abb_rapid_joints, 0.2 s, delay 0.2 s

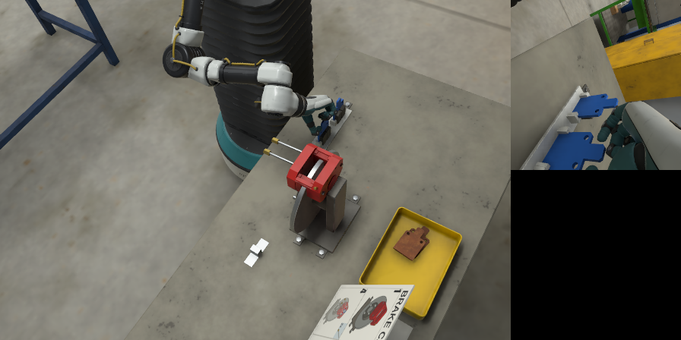R joints 3 45 107 79 -69 -91, 452 -322 836, 50 0 -87, 0 100 0, 18, tips 17 24 106, 17 70 108, 6 44 74, -10 40 66, -21 39 60. Torso joints 346. Base. Camera 853 -1031 1950, -38 37 -85, 82 55 -13
MoveAbsJ [2.6,44.9,107.0,78.6,-69.3,-90.6], vmax, fine, tool0;
g_MoveTo 18.3;
Set_thumb [16.9,23.6,106.2];
Set_index [16.9,70.1,107.8];
Set_middle [6.2,43.7,74.2];
Set_ring [-9.6,40.1,65.9];
Set_little [-21.4,38.9,59.7];
Set_torso [346.2];
Set_base [0.0,0.0,0.0];

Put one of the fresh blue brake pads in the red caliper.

MoveAbsJ [2.7,44.9,107.0,78.6,-69.4,-90.6], vmax, fine, tool0;
g_MoveTo 10.9;
Set_thumb [17.9,28.6,106.2];
Set_index [17.1,64.0,107.9];
Set_middle [6.2,43.7,74.3];
Set_ring [-9.6,40.0,65.4];
Set_little [-21.2,38.8,59.8];
Set_base [0.0,-0.1,0.0];
